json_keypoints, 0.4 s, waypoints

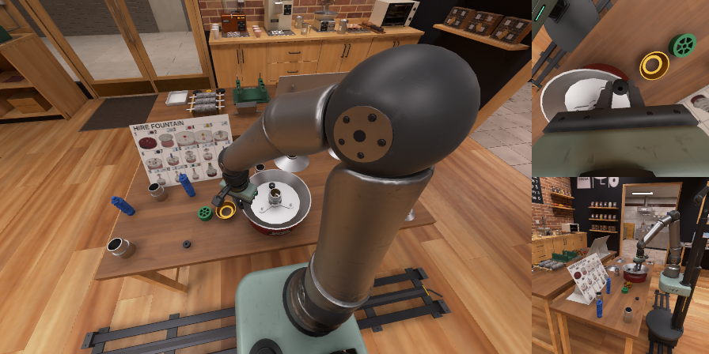R 342 170 158, 0 0 -100, 57 82 0, 27. Base. Camera 8 138 709, 63 -10 -77, -16 -99 0
{"arm": {"points": [342.0, 169.6, 278.2, 328.9, 150.9, 158.1, 355.4, 189.3, 158.3]}, "base": [0.0, 0.0, 0.000]}

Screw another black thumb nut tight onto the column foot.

{"arm": {"points": [354.3, 104.9, 277.9, 353.5, 95.1, 157.8, 354.8, 115.2, 157.9]}}
